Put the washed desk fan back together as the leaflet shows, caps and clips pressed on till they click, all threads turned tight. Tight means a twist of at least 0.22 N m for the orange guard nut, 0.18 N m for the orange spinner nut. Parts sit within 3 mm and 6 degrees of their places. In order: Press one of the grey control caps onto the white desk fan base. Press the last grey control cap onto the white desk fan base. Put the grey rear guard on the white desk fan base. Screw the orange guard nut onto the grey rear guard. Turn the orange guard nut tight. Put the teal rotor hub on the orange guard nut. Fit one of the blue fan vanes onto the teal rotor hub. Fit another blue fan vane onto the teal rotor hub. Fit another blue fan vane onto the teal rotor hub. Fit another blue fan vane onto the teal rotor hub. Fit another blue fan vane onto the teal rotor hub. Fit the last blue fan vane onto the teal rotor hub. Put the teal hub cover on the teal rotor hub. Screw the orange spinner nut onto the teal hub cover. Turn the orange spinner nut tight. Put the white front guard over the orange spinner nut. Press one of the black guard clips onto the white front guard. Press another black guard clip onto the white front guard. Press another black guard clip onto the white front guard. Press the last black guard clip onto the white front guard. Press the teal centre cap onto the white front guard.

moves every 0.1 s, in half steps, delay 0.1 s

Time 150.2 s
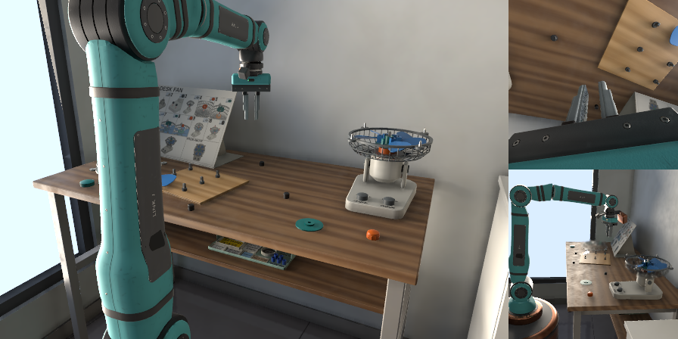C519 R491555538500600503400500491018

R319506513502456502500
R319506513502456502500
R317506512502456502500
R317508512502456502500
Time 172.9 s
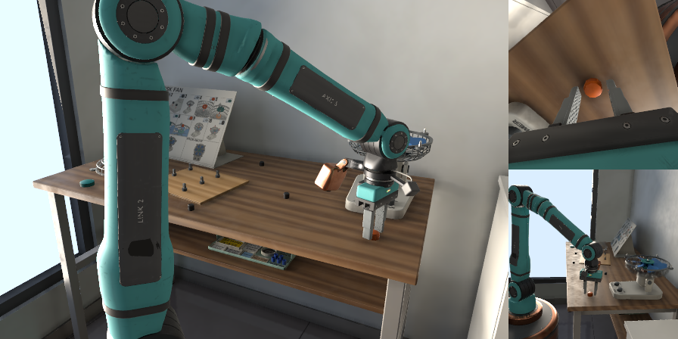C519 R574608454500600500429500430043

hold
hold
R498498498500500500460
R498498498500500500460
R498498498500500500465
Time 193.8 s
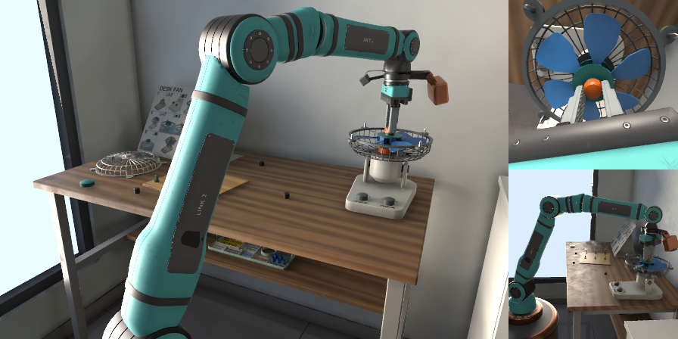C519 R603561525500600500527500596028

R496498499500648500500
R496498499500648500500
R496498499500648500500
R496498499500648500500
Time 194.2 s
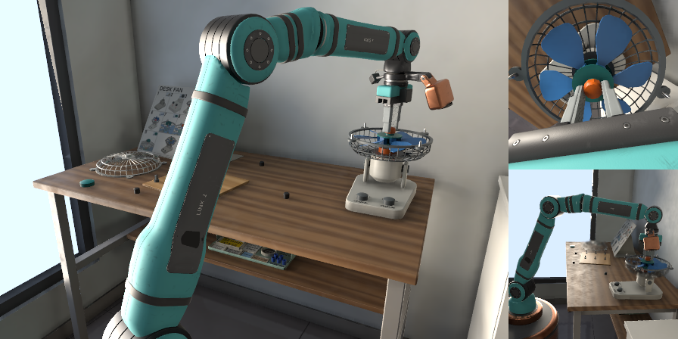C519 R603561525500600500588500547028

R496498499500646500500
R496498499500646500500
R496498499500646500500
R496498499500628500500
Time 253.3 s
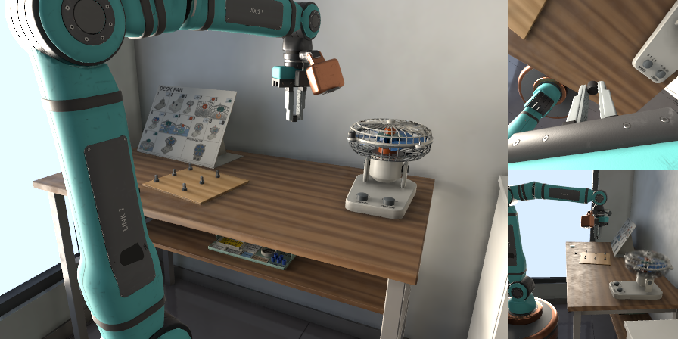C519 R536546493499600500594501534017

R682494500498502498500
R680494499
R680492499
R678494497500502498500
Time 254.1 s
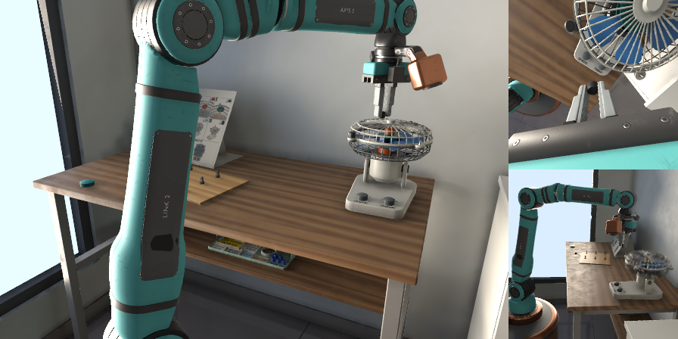C519 R592544494499600500594501533017

R648518497500502498500
R601538497
R553542499
R520530499
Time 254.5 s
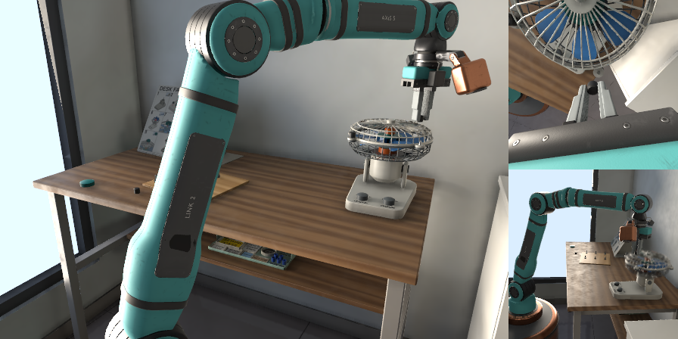C519 R612549494499600500595501532017

hold
hold
hold
hold
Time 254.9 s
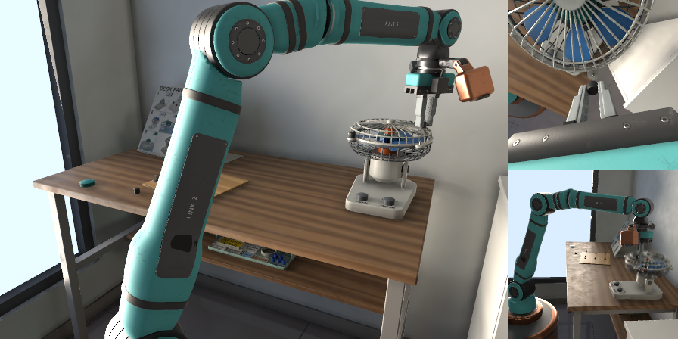C519 R613551494500600500595500532017

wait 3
R496496497
hold
hold
R498518498
R500540500
R500552500
R498550500
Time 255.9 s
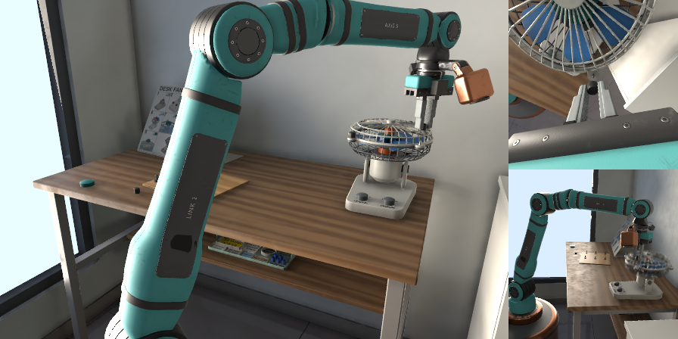C519 R613554494500600500595500532017

R498542498
R496536497
R498532498
R496530497
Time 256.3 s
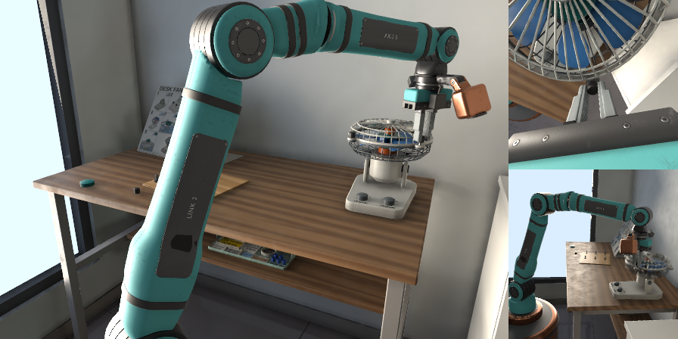C519 R613561494500600500595500532017

hold
hold
R497510496
R497500496
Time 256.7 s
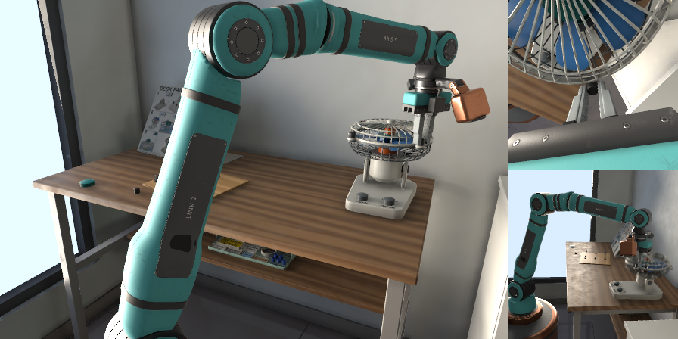C519 R613562494501600500595499532017

R497498496
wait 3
R497494496
R497492496
hold
hold
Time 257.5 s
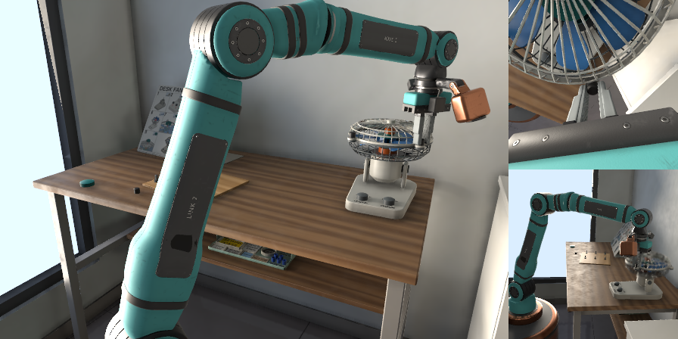C519 R613562494500600500595500532017

R497492496500500500515
hold
hold
hold
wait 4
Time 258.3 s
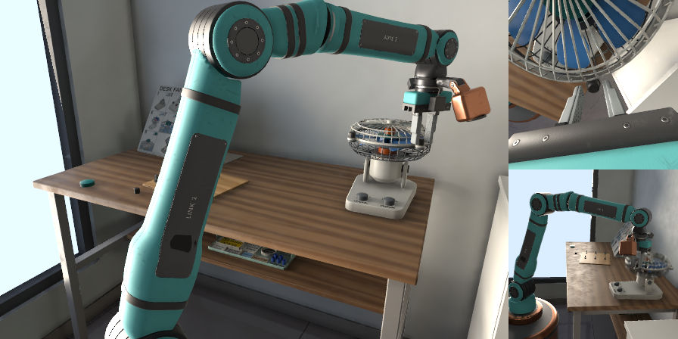C519 R613562493500600500595500532032

R498494500
R498474500500498500500
R494450499500492500500
R469426504500472500500
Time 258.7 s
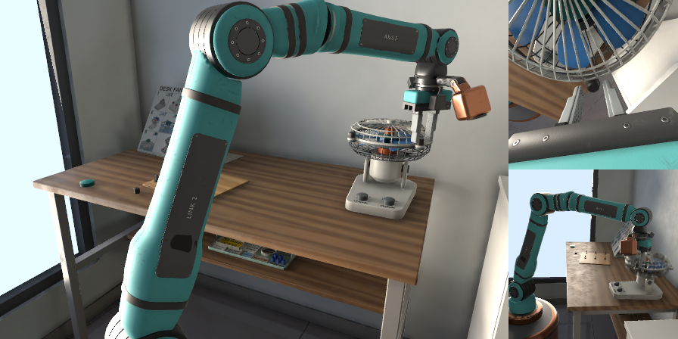C519 R613559494500600500594500533032

R438414508500450500500
R395426515500432500500
R362450518500424500500
R340478521500422500500
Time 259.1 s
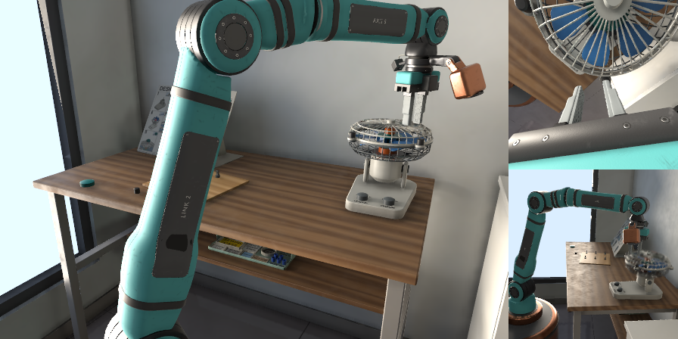C519 R600548496500600500580500560032

R332496522500426500500
R328506522500428500500
R328510522500430502500
R328512522500430502500
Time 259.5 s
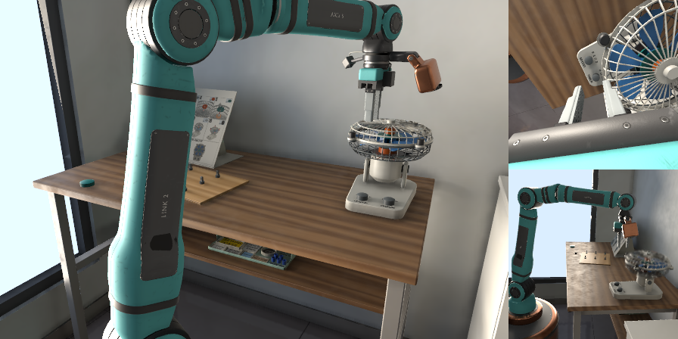C519 R573548500501600499550500587032

R327512524500432502500
R327512524502432500500
R327512524502432500500
R328512522502432502500
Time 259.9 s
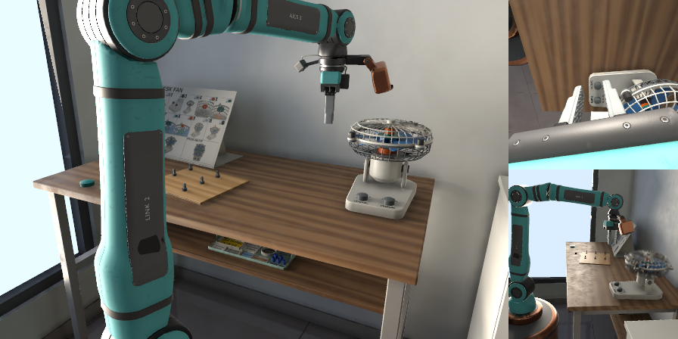C519 R547550504501600499514501599032

R327514524500432502500
R327514524500432502500
R327512524500432502500
R327512524502432502500
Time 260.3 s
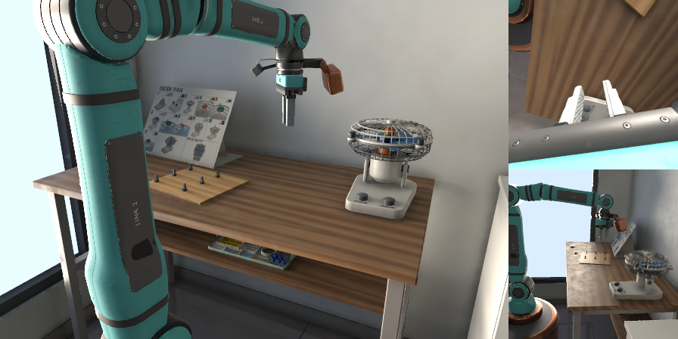C519 R520553508501600499476501597032

R327512524502432502500
R327512524502430502500
R327514524502430502500
R329512524502432502500
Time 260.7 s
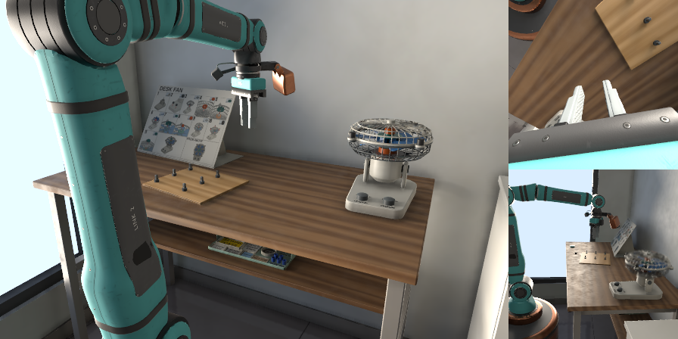C519 R493555512501600499442501581032

R329514524500432502500
R329512524500432502500
R327512524500432502500
R327512524502432502500
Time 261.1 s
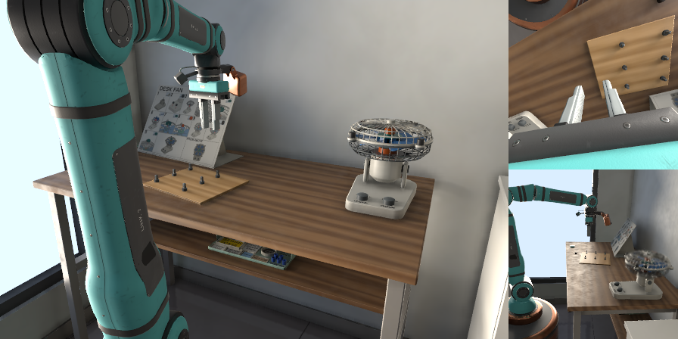C519 R466557516501600499416501554032

R327514524502432502500
R327516526499430504500
R329520526499430504500
R333534525499426504500
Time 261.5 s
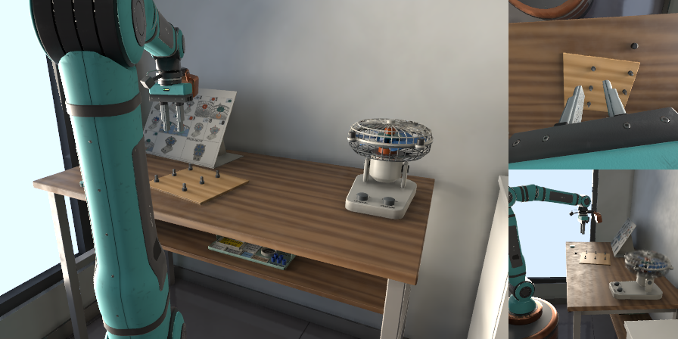C519 R440560520501600499402501519032

R342554524500422502500
R366586519500418502500
R395616515500416502500
R436640508500420502500
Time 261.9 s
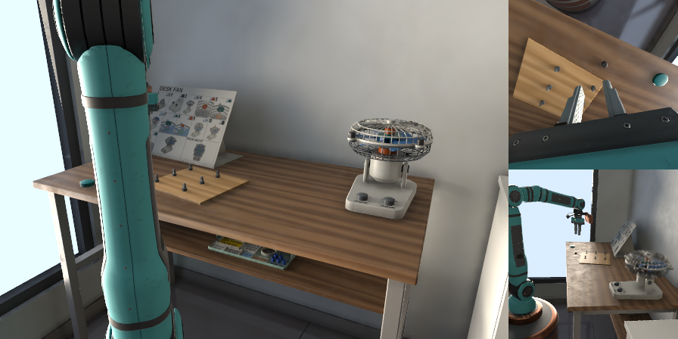C519 R417572523501600499403501475032

R467648504499428504500
R488632500499444504500
R498606500500462502500
R500564498502478502500
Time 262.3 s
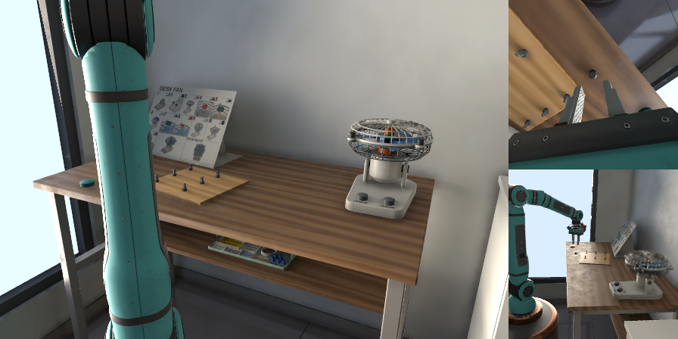C519 R413593523501600499417500444032

hold
hold
hold
hold
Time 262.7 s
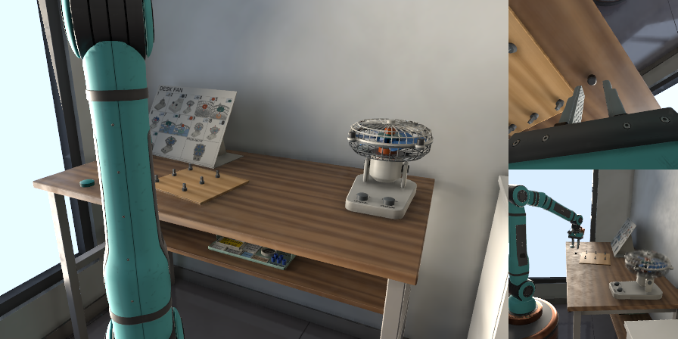C519 R413597523500600500420500440032

hold
hold
hold
R504498499
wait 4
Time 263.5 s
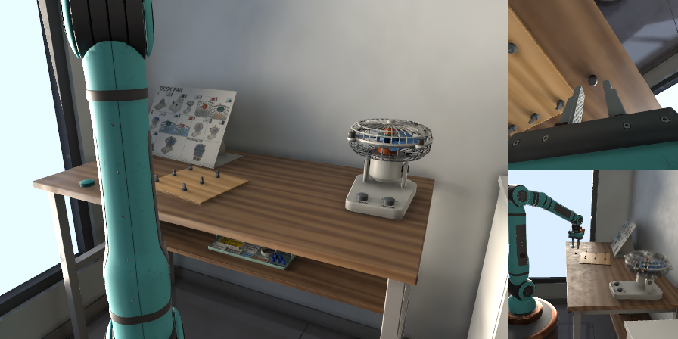C519 R414598523500600500420500440032

R502522500
R502544500
R502560500
R502558500
R502540498
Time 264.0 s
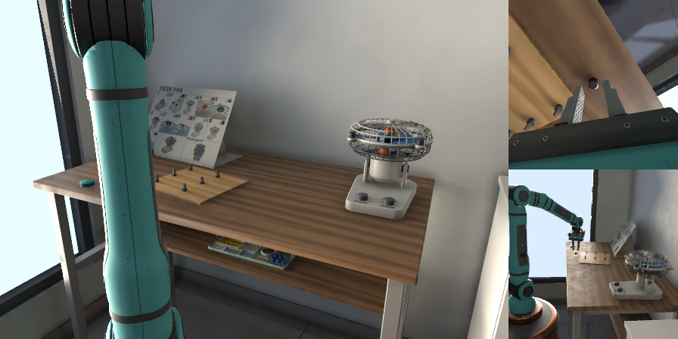C519 R414604524500600500420500440032

R500522498
hold
hold
hold
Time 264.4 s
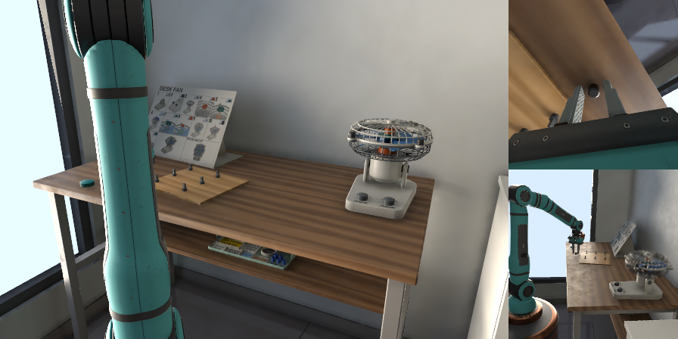C519 R414608524500600500420500440032

hold
R502496498500500500468
hold
hold
R500498498
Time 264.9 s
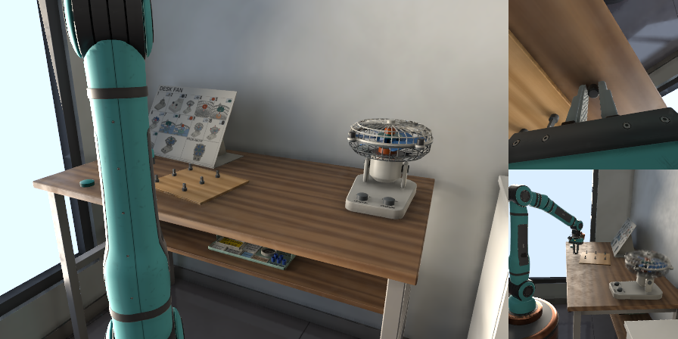C519 R414608524500600500420500440017

R500486498500498500500
R500462498500496500500
R500424498500492500500
R500382498500488500500
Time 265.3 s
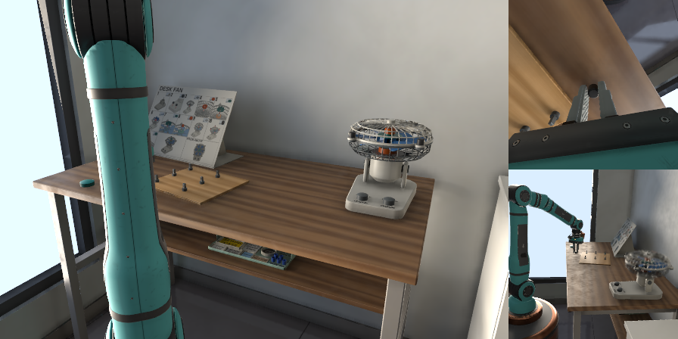C519 R414604524500600499421500439017

R500350500500482500500
R502330498500480500500
R504322499500478500500
R508318499500478500500
